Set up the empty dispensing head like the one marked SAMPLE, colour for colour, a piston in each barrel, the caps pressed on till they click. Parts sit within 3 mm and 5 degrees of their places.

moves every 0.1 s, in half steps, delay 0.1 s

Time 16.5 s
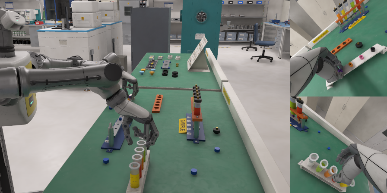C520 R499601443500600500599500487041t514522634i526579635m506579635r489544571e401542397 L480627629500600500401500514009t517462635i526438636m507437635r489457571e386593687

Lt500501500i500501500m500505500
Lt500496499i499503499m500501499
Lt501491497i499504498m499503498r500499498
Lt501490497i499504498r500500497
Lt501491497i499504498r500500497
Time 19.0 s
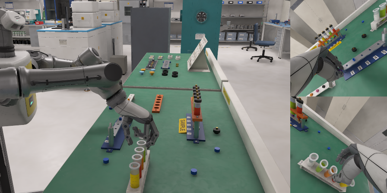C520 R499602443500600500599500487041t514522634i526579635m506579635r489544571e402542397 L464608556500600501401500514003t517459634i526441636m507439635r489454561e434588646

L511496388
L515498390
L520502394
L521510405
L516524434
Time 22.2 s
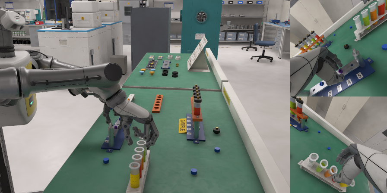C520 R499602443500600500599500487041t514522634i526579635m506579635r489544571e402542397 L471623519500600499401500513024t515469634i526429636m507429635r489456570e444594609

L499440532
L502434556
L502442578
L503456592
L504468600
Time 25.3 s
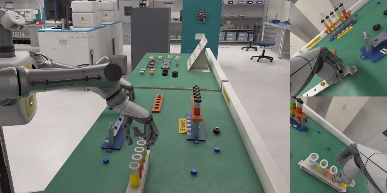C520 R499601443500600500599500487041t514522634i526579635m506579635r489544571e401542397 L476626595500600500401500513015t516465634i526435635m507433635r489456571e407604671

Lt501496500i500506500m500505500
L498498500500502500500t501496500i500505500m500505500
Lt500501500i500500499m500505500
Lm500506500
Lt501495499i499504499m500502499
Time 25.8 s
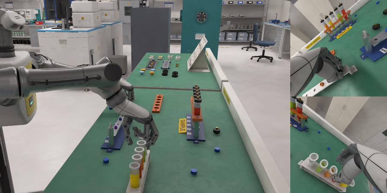C520 R499601443500600500599500487041t514522634i526579635m506579635r489544571e401542397 L476627595500600501401500514007t516462635i526440636m507439636r489456571e407604671

Lt501490498i499506499m500502498r500500497
Lt501492498m500501498
Lt501492498r500500497
L496494502t501492498r500500497
L498476502t501492498r500500497
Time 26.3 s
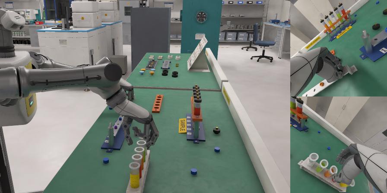C520 R499601443500600500599500487041t514522634i526579635m506579635r489544571e401542397 L476627595500600501401500514004t517461634i526441636m507441635r489456568e407604671

L498454498t501492498i499505499r500499497
L493432493t501492497i499506498r500499497
L488424477t501492497r500499497
L479430450t501492498
L470446425t501491497m500503498r500499498
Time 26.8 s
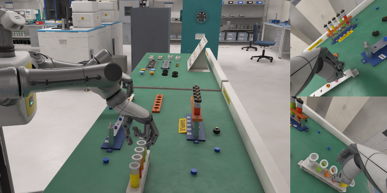C520 R499601443500600500599500487041t514522634i526579635m506579635r489544571e401542397 L475616594500600501401500514004t517461634i526441636m507441635r489455563e411597670

L469464407t501490497i498506498m500504498
L472476400t501490497r500499499
L480480398t501490497r500499499
L486482397t501490497
L492484396
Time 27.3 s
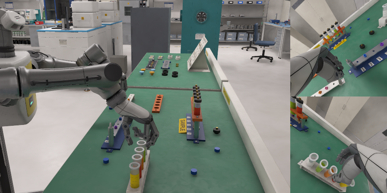C520 R499602443500600500599500487041t514522634i526579635m506579635r489544571e402542397 L469606572500600501401500514004t517460634i526441636m507441635r489454561e429591653

L500484396
L508490395
L512502398
L515520410
L517538428
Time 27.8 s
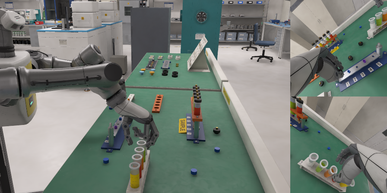C520 R499602443500600500599500487041t514522634i526579635m506579635r489544571e402542397 L469603541499600501401499514004t517460634i526441636m507441635r489453560e442587627

L512550457
L504550481
L500532496
L498514500
hold
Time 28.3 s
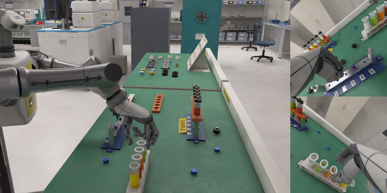C520 R499601443500600500599500487041t514522634i526579635m506579635r489544571e402542397 L472614530500600501401500514004t517460634i526441636m507441635r489453560e443592618

L498500502
hold
hold
L498502502
L500512502
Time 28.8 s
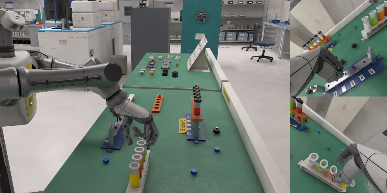C520 R499601443500600500599500487041t514522634i526579635m506579635r489544571e402542397 L472614530500600500401500514004t517460634i526441636m507441635r489453560e443593618

L500520502498498500500
L500524502
L498526502
R498498502 L498532502
L498530502t500494498i499504498m500502499
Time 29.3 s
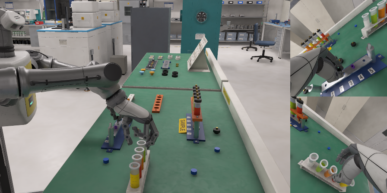C520 R498601443500600500599500487041t514522634i526579635m506579635r489544571e402542397 L472619530500600500401500513003t517460634i526441636m507442634r489453560e442596619

L498518502t500501500i500499500m500499500
Lt500502500i500498500
Lt500502500i500498500m500498500
Lt500502500i500498500
Lt500503500m500498500
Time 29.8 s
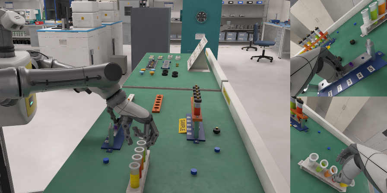C520 R499601443500600500599500487041t514522634i526579635m506579635r489544571e402542397 L472623530500600500401500513004t517461634i526440635m507441634r489453560e441599619

Lt499505501i500493501m500494501r500502505
Lt499508500i500490500m500491501r500503507
Lt499507500m500491501r500503507
Lt499504500r500501506
hold
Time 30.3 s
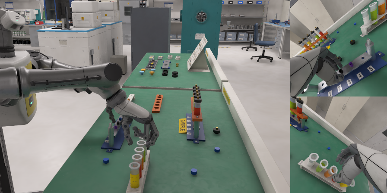C520 R499601443500600500599500487041t514522634i526579635m506579635r489544571e402542397 L472623530500600500401500513023t515469634i526430635m507431635r489457568e441599619

L498492502
L498474502
L497452506r500500501
L497430514
L499420528
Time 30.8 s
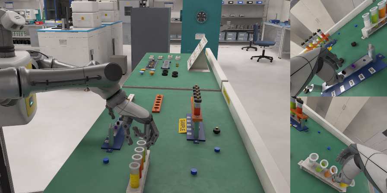C520 R499602443500600500599500487041t514522634i526579635m506579635r489544571e402542397 L472617531500600500401500513025t515470634i526430635m507429635r489457571e442596619

L501420552
L503434574
L505456590
L504478600
L502494602
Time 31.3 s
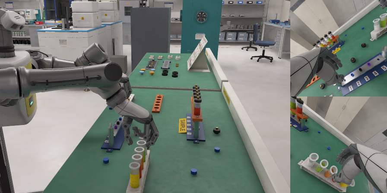C520 R499601443500600500599500487041t514522634i526579635m506579635r489544571e402542397 L474601548500600499401500513025t515470634i526430635m507429635r489456571e441588630

L504508602
L504516602
L504524602
L504528600
L504532598
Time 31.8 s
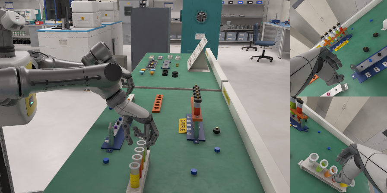C520 R499601443500600500599500487041t514522634i526579635m506579635r489544571e401542397 L475604575500600499401500513025t515470634i526430635m507429635r489456571e428593653

L504534598
L504538596
L503540594
L502540584
L500538562
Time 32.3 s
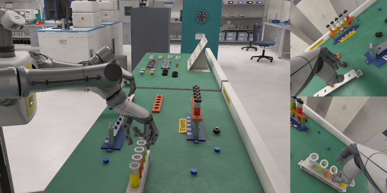C520 R499601443500600500599500487041t514522634i526579635m506579635r489544571e401542397 L477614599500600499401500513025t515470634i526430635m507429635r489456571e410598671

L500534538
L500522516
L499510506
hold
hold
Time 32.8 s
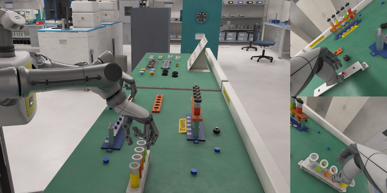C520 R499602443500600500599500487041t514522634i526579635m506579635r489544571e401542397 L477621606500600500401500513025t515470634i526430635m507429635r489456571e401602676

hold
L496510500
L496526500500500498500t500499500i500501500m500501500
L496530500t501496500i500504500m500505500
L498524502t501495500i500505500
L498514500t501496500i500505500m500505500
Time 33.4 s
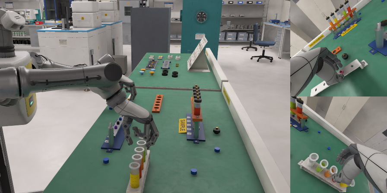C520 R499601443500600500599500487041t514522634i526579635m506579635r489544571e402542397 L477625606500600500401500513019t516468634i526432635m507432635r489456571e400605676

Lt501496500i500505500m500505500
Lt501496500i500505500m500505500
Lt501496500i500505500m500505500
Lt501496500i500505500m500505500
Lt500501500i500506500m500500499
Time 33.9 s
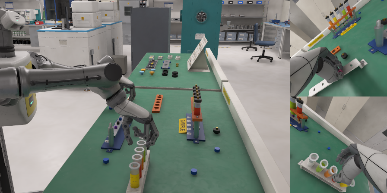C520 R499601443500600500599500487041t514522634i526579635m506579635r489544571e402542397 L477627606501600500401501513007t516462634i526440636m507439636r489456571e399606676

Lt500498499i499502499m500502499
Lt501493498i499502498m499504498r500500498
Lt501492498i499502498r500500497
Lt501492498r500500497
L498496502t500493498r500500497
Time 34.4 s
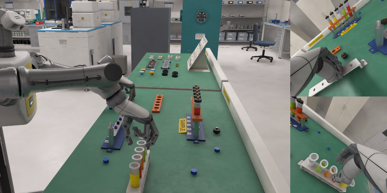C520 R499601443500600500599500487041t514522634i526579635m506579635r489544571e402542397 L477627606500600500401501513004t517461634i526441635m506440635r489456569e399606676

L498484502t500494498m500504498r500500497
L498464502t500494498r500500497
L498438496502502500500t500494498r500499497
L497418488502504500500
L497414468500512500500t500493498r500499497
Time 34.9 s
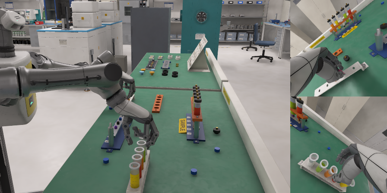C520 R499601443500600500599500487041t514522634i526579635m506579635r489544571e402542397 L477618606501600500401500514004t517461634i526441635m506441635r489456564e401602676

L496418444500520500500t500493498i499504499
L497430426500524500500t500492498r500499498
L495442414500528500500t500492498r500499498
L495450408498530500500t500492497m500505498r500499499
L495456406498532500500t500491497i499505498r500499499
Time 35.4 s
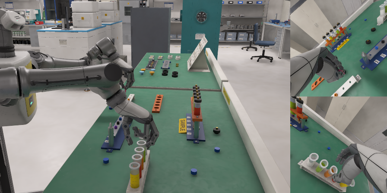C520 R499602443500600500599500487041t514522634i526579635m506579635r489544571e402542397 L477599588501600501406501533004t517461634i526441635m506440635r489454561e415590669

L494466404498534500500t500491497
L494478402500534500500t500492498
L494500404500532500500t500492498
L493526410498530500500t500491498
L495556432498524500500t500491497
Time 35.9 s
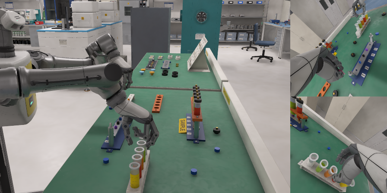C520 R499602443500600500599500487041t514522634i526579635m506579635r489544571e402542397 L476595562500600501420499559004t517461634i526442635m507441635r489453560e430585654

L495578454498516498500
L496580476498508498500
L495566490
L498542498
L498520502
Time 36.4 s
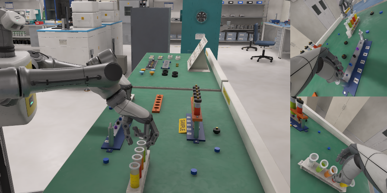C520 R499601443500600500599500487041t514522634i526579635m506579635r489544571e402542397 L475612553500600500426500568003t517461634i526442635m507441635r489453560e431597647

L498506502
hold
hold
L496502502
L498512500498502500500
L498522500
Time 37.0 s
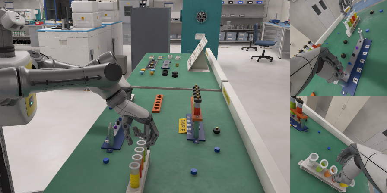C520 R499601443500600500599500487041t514522634i526579635m506579635r489544571e401542397 L475614553501600500426500567003t517461634i526442635m507441635r489453560e430599647

L498526500
L496526502
L496526502
L496522502t500495499i499502499m500503499
L496514502t500499500i500501500m500501500
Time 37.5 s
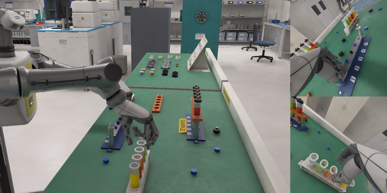C520 R499602443500600500599500487041t514522634i526579635m506579635r489544571e402542397 L475620553500600499427501568003t517461634i526442635m507441635r489453560e428604648

Lt500501500i500499500m500499500
hold
Li500499500m500499500
Lt500501500i500499500m500499500
Lt499504500i500496500m500496500
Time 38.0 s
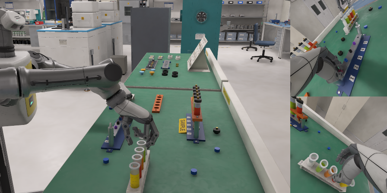C520 R499602443500600500599500487041t514522634i526579635m506579635r489544571e402542397 L475623553500600500427500568007t516462634i526440635m507439636r489453559e427605648

Lt499508500i500489500m500489500r500500504
Lm500491500r500502507
Lt499503500i500494500r501504511
Lm500499500r500503508
L498482502r500502509
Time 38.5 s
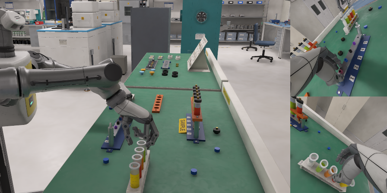C520 R499602443500600500599500487041t514522634i526579635m506579635r489544571e402542397 L475623553500600500427500568025t515470634i526429635m507429636r489455567e427605648

L498458502r500501503
L499432508500498500500
L498416518500494500500r500500498
L500410536500490500500
L500416556500486500500
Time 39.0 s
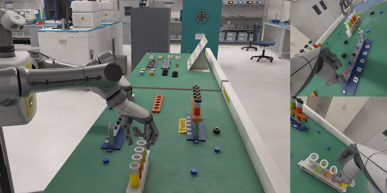C520 R499602443500600500599500487041t514522634i526579635m506579635r489544571e402542397 L475611555500600500426501567025t515470634i526429635m507429636r489457573e430597649

L502438578500480500500
L504464596500474500500
L504492604500472502500
L503512606500472502500
L502526604502472500500
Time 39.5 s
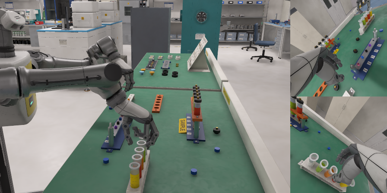C520 R499601443500600500599500487041t514522634i526579635m506579635r489544571e401542397 L476598576500600499414501551025t515470634i526429635m507429636r489457572e423589662

L504534602502472500500
L504542598500472500500
L504548596500474500500
L503550594502474500500
L503552588502476500500
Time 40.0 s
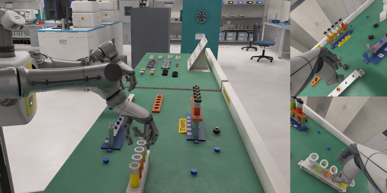C520 R499601443500600500599500487041t514522634i526579635m506579635r489544571e401542397 L478608602500600499404501528025t515470634i526429635m507429636r489457572e406594676

L501552568502482500500
L499546546502488500500
L498530524
L499516508500498500500
hold
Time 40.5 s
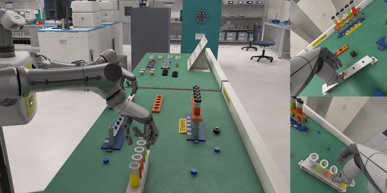C520 R499601443500600500599500487041t514522634i526579635m506579635r489544571e401542397 L479620617500600500401500514025t515470634i526429635m507429636r489457572e395600681

hold
hold
L498506500
L498522500500498500500
L496530500t500497500i500503500m500504500
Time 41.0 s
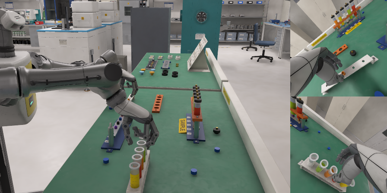C520 R499601443500600500599500487041t514522634i526579635m506579635r489544571e402542397 L479622617500600500401500514025t515470634i526429635m507429636r489457572e394601681

L498526500t501495500i500505500m500506500
L498518500i500505500m500506500
Lt501496500i500505500m500506500
L496500502502500498500t501496500i500505500m500506500
Lt501496500i500505500m500506500
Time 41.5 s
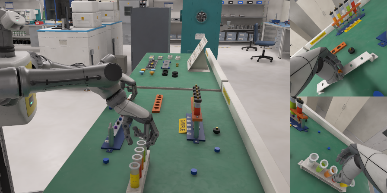C520 R499601443500600500599500487041t514522634i526579635m506579635r489544571e402542397 L479627617500600500401500513011t516464634i526436635m507437636r489457572e393604680

L498498502500500500500t501496500i500505500m500506499
Lt500501500i500505500m500501499
Li500506500
Lt501495499i499502499m500503499r500500499
Lt501490497i498502498m500505498r500500497
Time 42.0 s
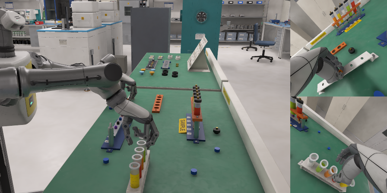C520 R499601443500600500599500487041t514522634i526579635m506579635r489544571e402542397 L479627618500600500401500513006t516464635i526443636m507440635r489457572e393604680

Lt501492498i499501498r500500497
Lt501492498r500500497
L498490500t501493498r500500497
L498470500t501493498r500500497
L496448496t501493498r500500497
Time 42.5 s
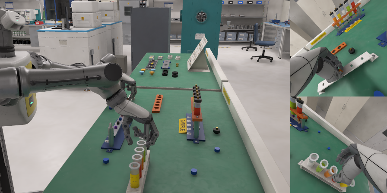C520 R499601443500600500599500487041t514522634i526579635m506579635r489544571e402542397 L479626617500600500401500513004t517461634i526441635m507441635r489457567e393604680

L491430489
L483428468t501493498r500499498
L470444437
L461468411t501493498r500499498
L460486399t501491498i499504499m499505498r500499498
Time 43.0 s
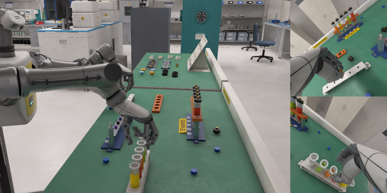C520 R499601443500600500599500487041t514522634i526579635m506579635r489544571e402542397 L474610608501600500401501513004t517461634i526441635m507441635r489456564e400596679

L461494395t501490497r500499498
L465498393t501490497m500506498r500499498
L469500391t501491497r500499499
L473500390t501491497r500499499
L479500390
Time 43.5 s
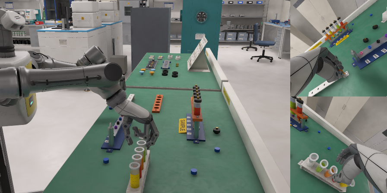C520 R499601443500600500599500487041t514522634i526579635m506579635r489544571e402542397 L466610580501600500401501513003t517460634i526441636m507441636r489454561e418598663

L483498389
L487498389
L493500388
L497500388
L501498389
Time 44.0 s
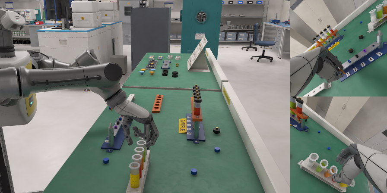C520 R499602443500600500599500487041t514522634i526579635m506579635r489544571e402542397 L463610550500600501401500513003t517460634i526441636m507441636r489454560e436597637

L507498389
L513498390
L515500392
L520502394
L519506408
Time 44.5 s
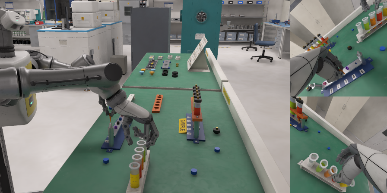C520 R499602443500600500599500487041t514522634i526579635m506579635r489544571e402542397 L465610523500600501401499513003t517460634i526441636m507441636r489454560e444593608

L516514434
L510520463
L505514487
L502506500t501492498m499505498
Lt500494498i499503499
